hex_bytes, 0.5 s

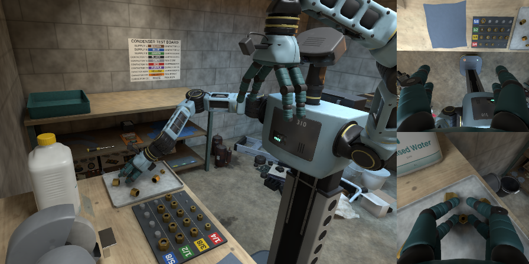R -269 547 823, -72 70 -2, -3 0 100, 11, tips 19 -13 131, 19 14 131, -19 16 131, -19 -15 131. L 152 128 478, 0 100 0, -52 0 86, 112, tips 19 66 131, 19 -66 131, -19 -66 131, -19 66 131. Base. Camera 581, 2 38 92, 100 -5 0

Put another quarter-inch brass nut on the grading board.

7CF6BC5299B77FA657E6B8007CF81380083981F80081A8278007C0822800800800800800800000800800800800800800800800800800800800800800800
